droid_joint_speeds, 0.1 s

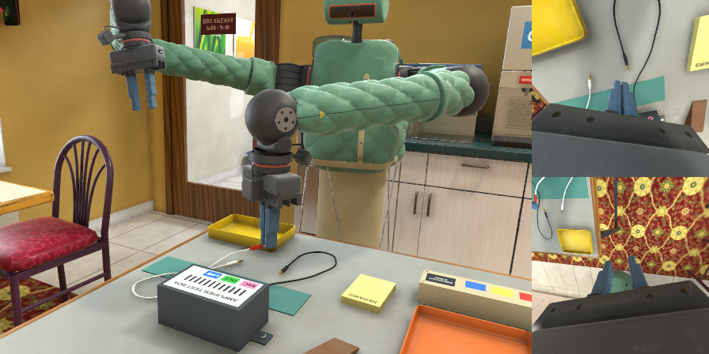R joints 109 58 -98 95 -76 86 -147, 826 -386 270, 10 17 -98, 7 -98 -17, 28. L joints 91 8 -97 52 95 -85 4, 1007 -36 65, -1 0 -100, 64 77 -1, 2. Torso joints 569. Camera 1663 153 334, -93 -28 -23, -29 96 3

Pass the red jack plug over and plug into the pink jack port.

[-0.18, -0.18, 0.07, -0.08, 0.03, -0.41, -0.01, 0.74, 0.00, -0.02, 0.03, -0.05, 0.00, -0.05, -1.27, 1.00, -0.005]
